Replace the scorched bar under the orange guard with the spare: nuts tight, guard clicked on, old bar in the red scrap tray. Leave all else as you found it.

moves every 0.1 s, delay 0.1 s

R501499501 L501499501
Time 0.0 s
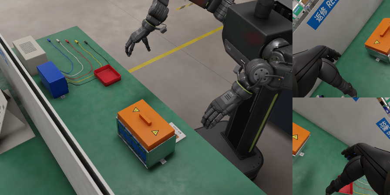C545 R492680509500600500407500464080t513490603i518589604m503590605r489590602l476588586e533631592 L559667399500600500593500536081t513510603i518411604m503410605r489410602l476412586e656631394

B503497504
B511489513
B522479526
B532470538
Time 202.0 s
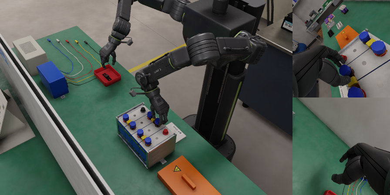C545 R454708520500600500421500439022t512515605i513563605m505536562r492534555l482533550e482651609 L514722443499600499436500577032t512483605i520438606m505438606r491466555l482467550e549628439

Lt500494500i500506500m500506500
hold
Lt500495500i500506500m500506500
Lt500495500i500501500m500501500
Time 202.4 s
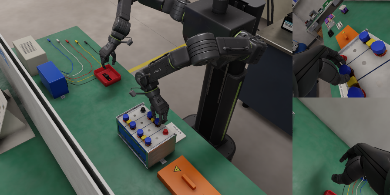C545 R454708520500600500421500439022t512515605i513563605m505536562r492534555l482533550e482651609 L514722443499600500436500577023t512479605i521444606m505443606r491466555l482467550e549628439

Lt501496499i499503499m500503499
Lt501490497i499506498m500505497r500500498l500500498
Lt502485495i499509497m500508496l501500498
L502499500500502500500m500508497r500500498e499498503
L501499500500518500500r500500498l501499498e502492503
L501499500500540500500r500500498
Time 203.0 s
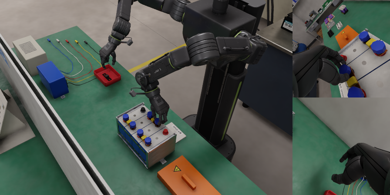C545 R454708520500600500421500439022t512515605i513563605m505536562r492534555l482533550e482651609 L514723443500600500439500579020t513477604i521444605m505444605r491466553l482467548e549628440

L501499500500560500500r500500498l500500498e515484491
L502499500501570499500e524492475
L501499500500574499500t501485496r500500498l500500498e534503459
L501499500500575500500e542508452
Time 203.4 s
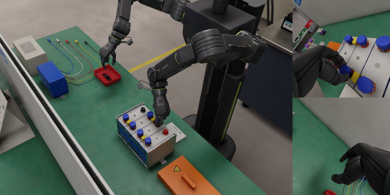C545 R454708520500600500421500439022t512515605i513563605m505536562r492534555l482533550e482651608 L514723443501600500503499600020t513478604i521445605m505445605r492466551l482467546e555624434

L501499501500575501500e553519444
L501499502501575501500r500499498l500499498e565531439
L501500501501575501500e576542439
L502499500500575501500e579545448
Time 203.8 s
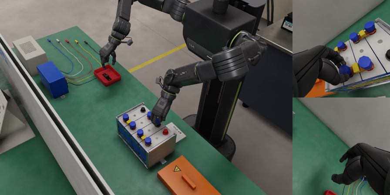C545 R454708519500600500421500439022t512515605i513563605m505536562r492534555l482533550e482651608 L514723443502600502575497566020t511477604i520445605m505444605r492465548l482466543e573632416

L502500500500575502500e571541462
L502500500500575502500t503485496r500499499e552524478
L502500500500565502500
L501499500501552503500e502480505
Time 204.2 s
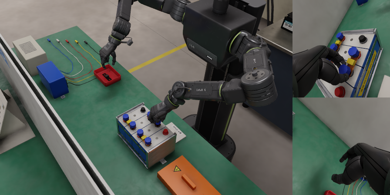C545 R454708519500600500421500439022t512515605i513563605m505536562r492534555l482533550e482651609 L514723443503600500600497492020t512476604i521444605m505443605r492464548l482465543e591640407

L500499500501541502500e491478508
L499499499500534502500
L499500500500535501500e505531492
L499500500500545501500
